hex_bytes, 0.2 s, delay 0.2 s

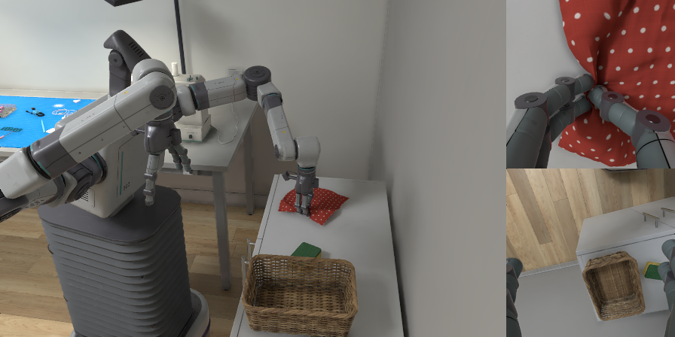R -208 538 875, 0 100 0, 37 0 93, 126, tips 0 -75 146, 12 74 147, -12 74 147. L 151 908 1264, 0 100 -1, 50 1 86, 0, tips 0 7 147, 12 -5 148, -12 -6 148. Camera 926, -1 51 86, 100 3 0

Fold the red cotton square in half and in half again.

80080080080080080000080080080080080080080080080080181C7C081F807800FFF800800800800800800800800800
